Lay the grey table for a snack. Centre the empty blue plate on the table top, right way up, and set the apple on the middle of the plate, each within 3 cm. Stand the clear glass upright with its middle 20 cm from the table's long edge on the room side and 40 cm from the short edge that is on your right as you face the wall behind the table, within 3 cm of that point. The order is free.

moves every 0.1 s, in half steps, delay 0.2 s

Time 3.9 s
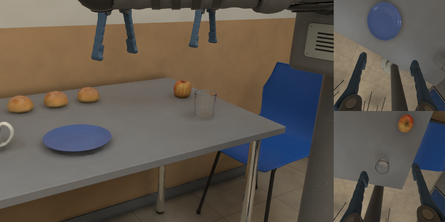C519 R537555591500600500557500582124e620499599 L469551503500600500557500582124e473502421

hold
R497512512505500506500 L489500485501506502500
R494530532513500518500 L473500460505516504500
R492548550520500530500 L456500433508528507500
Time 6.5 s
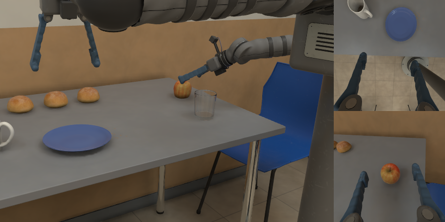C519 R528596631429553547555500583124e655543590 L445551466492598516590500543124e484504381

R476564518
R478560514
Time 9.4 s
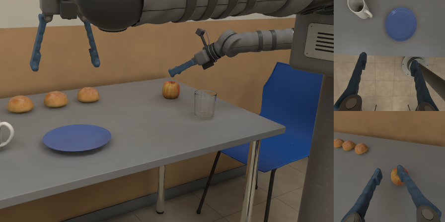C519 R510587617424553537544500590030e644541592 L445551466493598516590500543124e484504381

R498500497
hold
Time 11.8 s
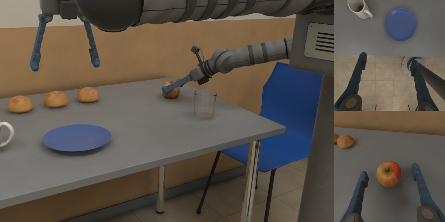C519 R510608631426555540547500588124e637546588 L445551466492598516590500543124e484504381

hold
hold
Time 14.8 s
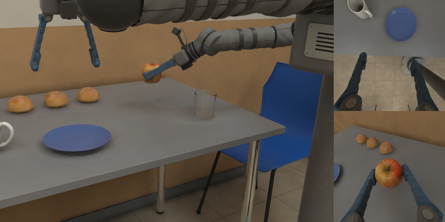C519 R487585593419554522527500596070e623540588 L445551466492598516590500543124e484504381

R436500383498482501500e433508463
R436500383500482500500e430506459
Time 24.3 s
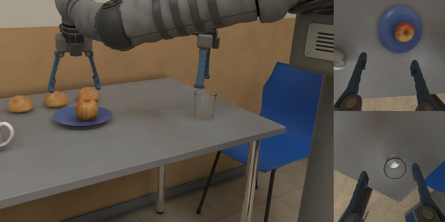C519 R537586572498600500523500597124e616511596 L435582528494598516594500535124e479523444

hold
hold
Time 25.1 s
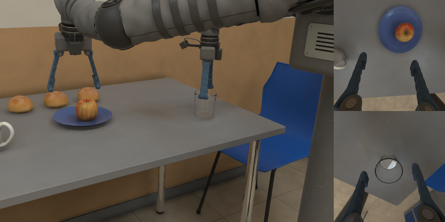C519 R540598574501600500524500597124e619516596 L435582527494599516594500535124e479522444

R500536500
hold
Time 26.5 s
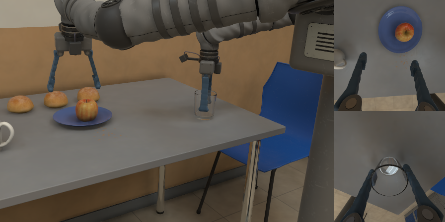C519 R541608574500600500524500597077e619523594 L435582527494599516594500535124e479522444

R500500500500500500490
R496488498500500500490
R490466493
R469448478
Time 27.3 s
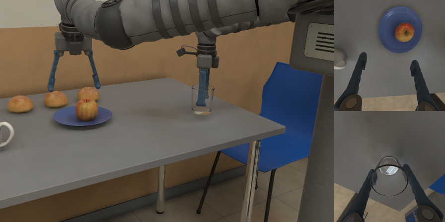C519 R536601571500600500524500597076e615520594 L435582528494599516594500535124e479522444

R395494425
R395502425
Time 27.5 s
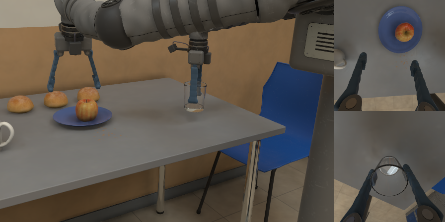C519 R528597565501600500524500597076e606518590 L435582527494599516594500535124e479522444

R398508429
R411518436
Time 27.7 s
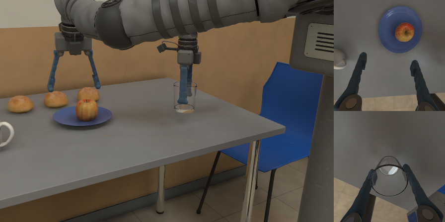C519 R519597559501600500524500597076e596518585 L435582528494599516594500535124e479522444

R430528449
R456530468
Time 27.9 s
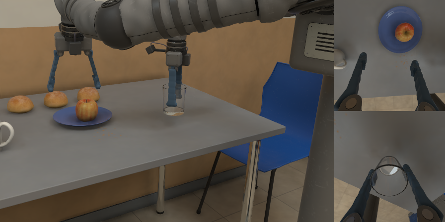C519 R510598552502600500524500597076e588518577 L435582527494599516594500535124e479522444

R478520484
hold
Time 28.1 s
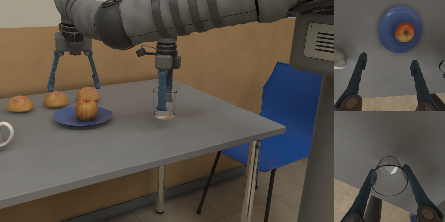C519 R503600547502600500524500597076e581520570 L435582527494599516594500535124e479522444

hold
hold
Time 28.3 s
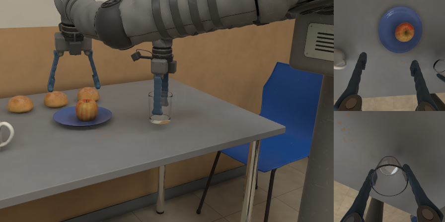C519 R500602545501600500524500597076e579521567 L435582527494599516594500535124e479522444

R498512501
R498524501
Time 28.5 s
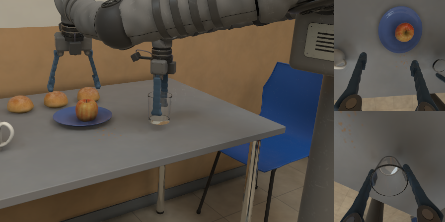C519 R500602545500600500524500597076e579522567 L435582528494599516594500535124e479522444

R500532500
R500528500
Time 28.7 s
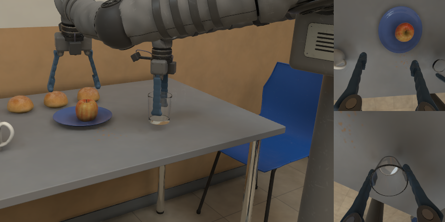C519 R500603545500600500524500597076e579522567 L435582527494599516594500535124e479522444

hold
hold
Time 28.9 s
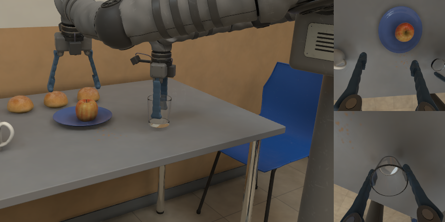C519 R500606545501600500524500597076e579524566 L435582527494599516594500535124e479522444

R500500500
hold
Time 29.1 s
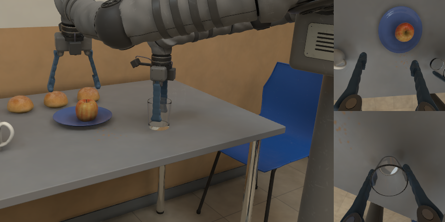C519 R500608545501600500524500597076e579525565 L435582527494599516594500535124e479522444

hold
R500502500500500500540
R500502500500500500540
R500502500500500500540
R500502500500500500540
R500502500500500500540
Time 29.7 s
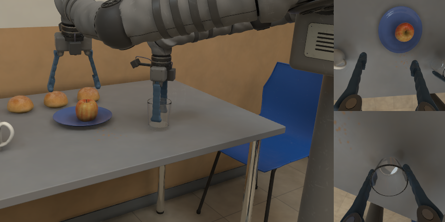C519 R500608545500600500524500597076e579525565 L435582527494599516594500535124e479522444

R502500499500500500536
hold
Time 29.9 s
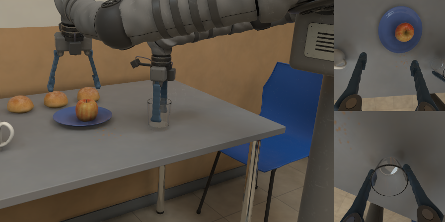C519 R500608545500600500524500597088e579525565 L435582527494599516594500535124e479522444

R500500500
R500482500
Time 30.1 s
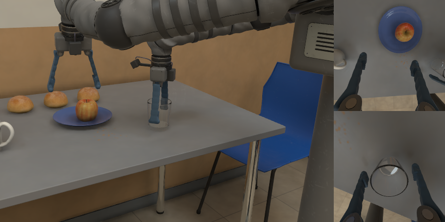C519 R500608545500600500524500597124e579525565 L435582527494599516594500535124e479522444

R502452499
R509416498
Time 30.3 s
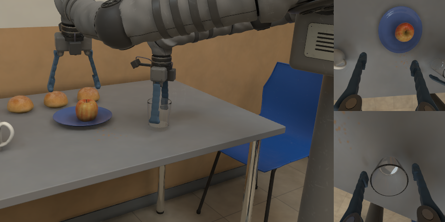C519 R500608545500600500524500597124e579525565 L435582527494599516594500535124e479522444

R518390497
R531380495
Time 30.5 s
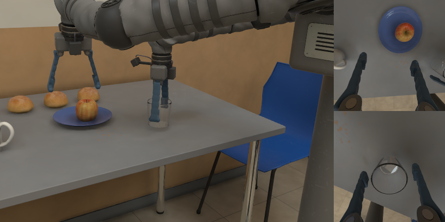C519 R500605545500600500524500597124e579523566 L435582527494599516594500535124e479522444

R543378491
R551388488499500498500
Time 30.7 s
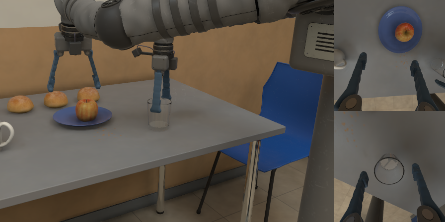C519 R501596545500600501524500597124e580518570 L435582527494599516594500535124e479522444

R552406489
R543434491
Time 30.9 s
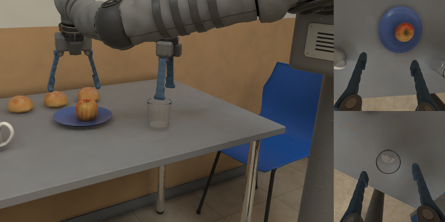C519 R505585544499600501524500597124e582512574 L435582527494599516594500535124e479522444

R525464494
hold
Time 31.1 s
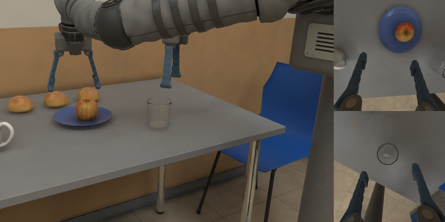C519 R509576543499600501524500597124e585506578 L435582527494599516594500535124e479522444

hold
hold
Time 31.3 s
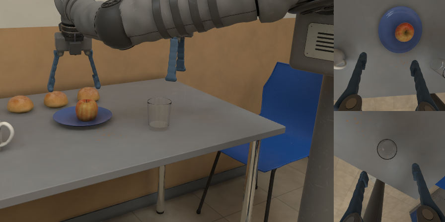C519 R512572542499600500524500597124e587503580 L435582527494599516594500535124e479522444

hold
hold
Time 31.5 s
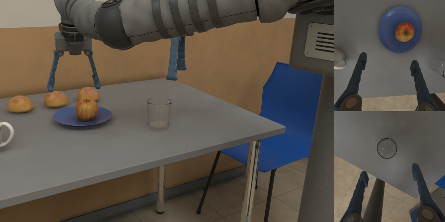C519 R512572542500600500524500597124e587502580 L435582527494599516594500535124e479522444

hold
hold
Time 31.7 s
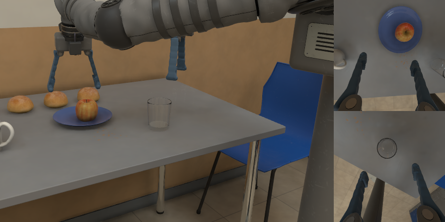C519 R512572542500600500524500597124e587502580 L435582527494599516594500535124e479522444

hold
hold
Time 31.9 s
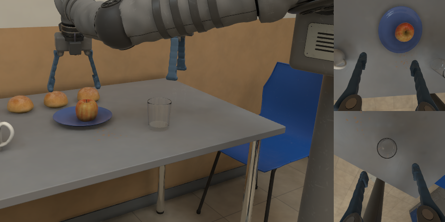C519 R512572542500600500524500597124e587502580 L435582527494599516594500535124e479522444

hold
hold
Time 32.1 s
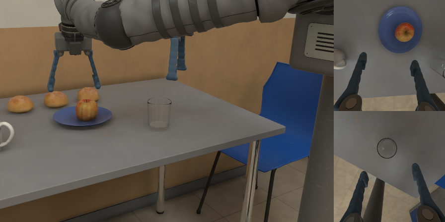C519 R512572542500600500524500597124e587502580 L435582527494599516594500535124e479522444

hold
hold
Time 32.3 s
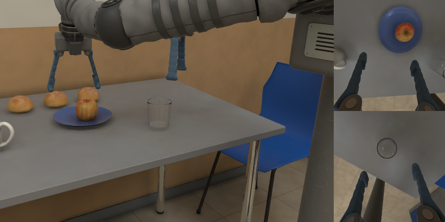C519 R512572542500600500524500597124e587502580 L435582527494599516594500535124e479522444

done
